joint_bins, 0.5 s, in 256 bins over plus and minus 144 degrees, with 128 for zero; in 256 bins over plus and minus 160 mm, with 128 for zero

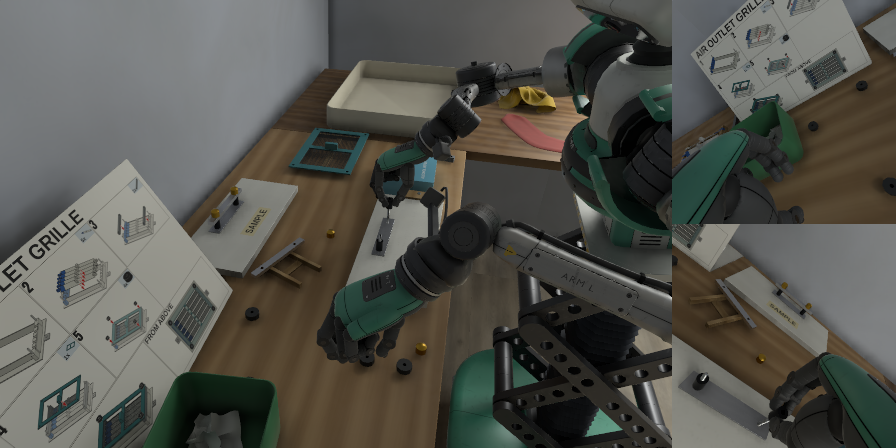R joints 74 31 -79 123 32 -97 83, 443 -7 92, 4 0 -100, 100 0 4, 6, tips 15 36 124, 24 56 126, 7 58 125, -10 41 60, -22 40 54. L joints 118 111 -104 128 66 -67 37, 406 446 151, 0 0 -100, -96 -27 1, 34, tips 15 -22 124, 23 -72 125, 6 -71 126, -10 -40 66, -22 -39 60. Torso joints 223. Camera 334 862 638, 21 -79 -57, -97 -25 0

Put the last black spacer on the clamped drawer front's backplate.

128 128 128 128 127 128 128 0 128 128 128 128 128 128 128 128 128 128 128 128 128 128 128 128 128 128 128 128 128 128 91 128 128 128 128 128 128 128 128 128 128 128 128 128 128 128 128
